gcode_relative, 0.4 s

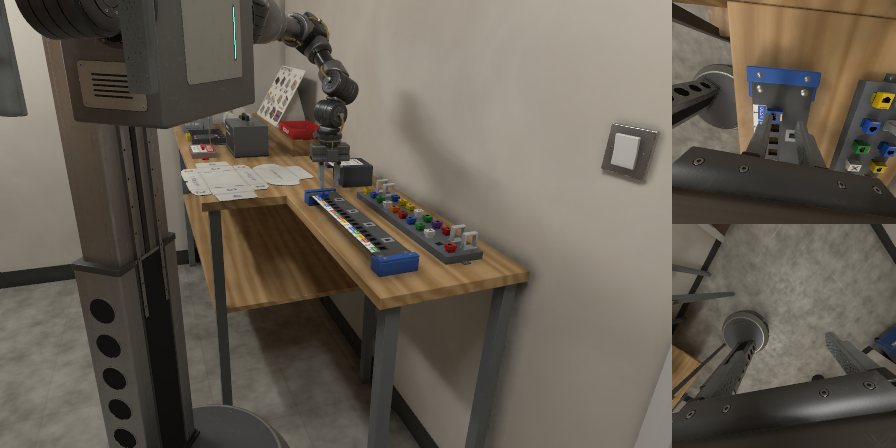R 328 -560 448, 0 0 -100, 0 -100 0, 110. L 233 473 76, 1 0 -100, 89 46 0, 32. Base. Camera 558 -823 479, -21 91 -37, 97 24 3

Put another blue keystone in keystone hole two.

T2 G91 G1 X59.2 Y36.0 Z-0.5 A0.1 B0.3 C-37.9 S32.2
